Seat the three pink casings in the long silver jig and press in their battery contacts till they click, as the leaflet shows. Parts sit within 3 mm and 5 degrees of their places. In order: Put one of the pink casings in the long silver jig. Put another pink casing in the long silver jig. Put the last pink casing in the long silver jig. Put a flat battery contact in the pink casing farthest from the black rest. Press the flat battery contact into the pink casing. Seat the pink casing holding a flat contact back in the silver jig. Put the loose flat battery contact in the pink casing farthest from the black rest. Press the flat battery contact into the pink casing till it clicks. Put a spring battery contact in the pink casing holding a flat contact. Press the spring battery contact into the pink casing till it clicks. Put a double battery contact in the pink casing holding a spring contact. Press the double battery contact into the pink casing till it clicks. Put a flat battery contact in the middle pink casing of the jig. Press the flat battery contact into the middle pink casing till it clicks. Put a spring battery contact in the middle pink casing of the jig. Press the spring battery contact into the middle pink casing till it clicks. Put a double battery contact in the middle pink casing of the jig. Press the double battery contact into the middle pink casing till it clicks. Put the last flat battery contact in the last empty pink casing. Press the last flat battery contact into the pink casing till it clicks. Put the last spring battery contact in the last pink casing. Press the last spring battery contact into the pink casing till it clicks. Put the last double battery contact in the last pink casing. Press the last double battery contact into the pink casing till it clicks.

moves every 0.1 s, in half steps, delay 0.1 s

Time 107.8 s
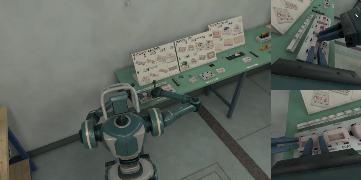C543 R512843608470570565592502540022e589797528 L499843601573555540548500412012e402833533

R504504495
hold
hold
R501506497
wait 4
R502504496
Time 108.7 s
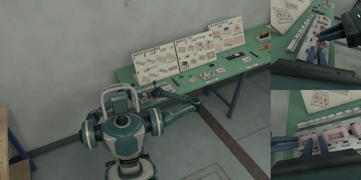C543 R512843608470570565592503540022e589797528 L499843601573555540548500412012e402833533

hold
hold
R502502499
hold
R501502497
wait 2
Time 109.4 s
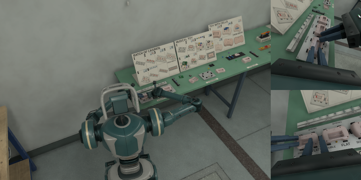C543 R512843607470570564592502540022e589797527 L499843601573555540548500412012e402833533

hold
R501496502495500496490
R498492501490500495500
R497492502483500492500
R495500503475500487500
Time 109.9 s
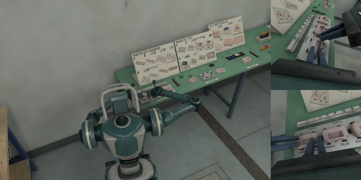C543 R512842607473576559592502540012e588796530 L499843601573555540548500412012e402833533

R494504501470500486500
R494504501469500484500
R494504501469500484500
R494504501469502484500
R496502500469502484500
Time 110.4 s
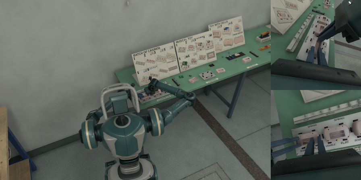C543 R510843607486593534592500539012e578794543 L499843601573555540548500412012e402833533

R494502499469500484500
R494502499470500486500
R496502500473500486500
R497502499479500489500
R497500499487500494500
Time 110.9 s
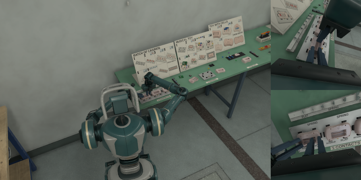C543 R509843606497600509592499539012e569793551 L499843601573555540548500412012e402833533

hold
hold
hold
R501504502
R501506502
R500508500
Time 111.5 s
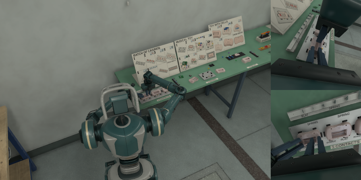C543 R509844606499600506592499539012e566793553 L499843601573555540548500412012e402833533

R500506500
hold
hold
R501504502
hold
R500506500
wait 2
R500506500499500498488
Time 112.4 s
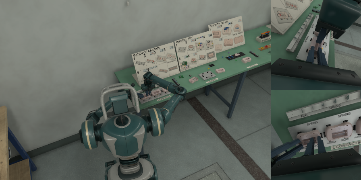C543 R509845606499600506592499539012e566793553 L499843601573555540548500412012e402833533

hold
hold
hold
hold
hold
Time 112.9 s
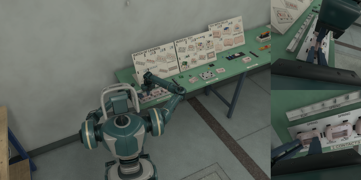C543 R509845606500600506592498539000e566793553 L499843601573555540548500412012e402833533

R498502501
R498500501
R498498501
R498496501501500502500
R500496500510500505500
R502498499522500510500
R503498498526500512500
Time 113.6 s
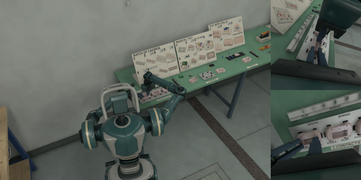C543 R509844606497599511592498539000e569793551 L499843601573555540548500412012e402833533

R501498497526500512500
R499500498526500512500
R501498497526500512500
R501498497526500512500e534502464
R501500497526500512500
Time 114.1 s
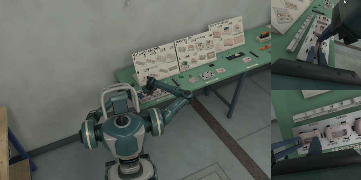C543 R509843606487593534592499539000e577795543 L499843601573555540548500412012e402833533

R502500499526500512500
R502500499526500512500
R501498497526500512500
R501498497524500511500
R501500497513500506500
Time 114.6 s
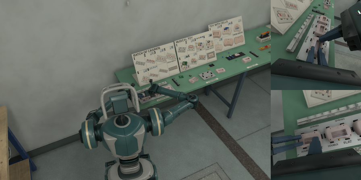C543 R509843605478580556592499538000e585796534 L499843601573555540548500412012e402832533

hold
hold
R503484501501498502500 L500502500501502497540
R508466502501496502500 L500496500503504493540
R528462499507488503500 L500490500504506491540
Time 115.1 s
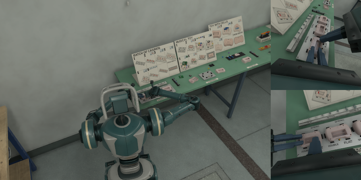C543 R510840605474575561592500539000e587796530 L499843601575554540547500412019e401833532

R548468498512480504500 L503486501505506490540
R556476496513476506500 L504486500505506490536
R552480496510476505500 L503488498504506488500
R541484498508482505500 L500492500504506488500
R528490499507488503500 L500496500505506490500
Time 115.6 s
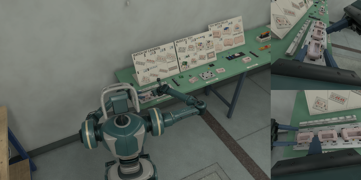C543 R522833604460568561583499556000e595793514 L499840600582544537542499409064e400835531

R512496500 L501502502504506491500
L499504503505504492500
R500500500 L499502503
hold
hold
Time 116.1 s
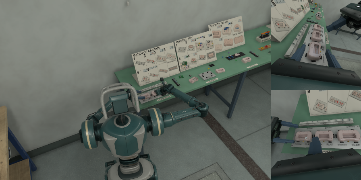C543 R525832604457567561581498559000e596793512 L499840601586537536539500408069e400837529

hold
L502514499
L502526499500502500500
L500528500
L500520500
